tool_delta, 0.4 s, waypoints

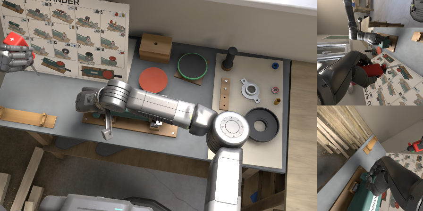R -198 1060 393, 7 98 19, -99 5 10, 0, tips 18 35 106, 19 54 108, 6 44 68, -10 41 61, -22 40 55. L -391 891 496, 34 71 62, -87 0 49, 36, tips 15 -21 124, 22 -71 125, 4 -72 125, -12 -72 122, -27 -88 110. Base. Camera 1143, 0 93 36, 100 0 0

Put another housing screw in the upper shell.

R501500503500500500501t500503498i500498499m500500500r500500500l500500500 L500500499500500500485t501459484i499524492m500514494r501507498l500500500 B499500500
